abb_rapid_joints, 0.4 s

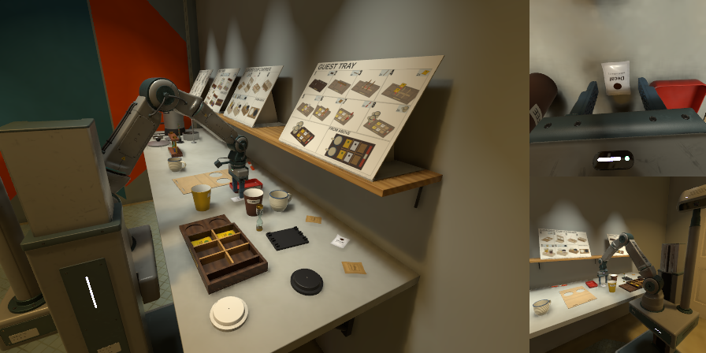R joints 72 32 -2 99 2 49 12, 204 -502 787, 1 0 -100, 100 5 1, 61. Torso joints 354. Base. Camera -744 -148 1264, 83 -42 -37, -45 -89 2
MoveAbsJ [72.5,31.5,-2.2,98.9,1.9,49.4,11.7], vmax, fine, tool0;
g_MoveTo 61.4;
Set_torso [354.0];
Set_base [0.0,0.0,0.0];

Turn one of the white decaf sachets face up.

MoveAbsJ [72.6,33.7,-2.4,99.4,2.3,46.9,11.7], vmax, fine, tool0;
Set_base [0.1,0.0,0.0];
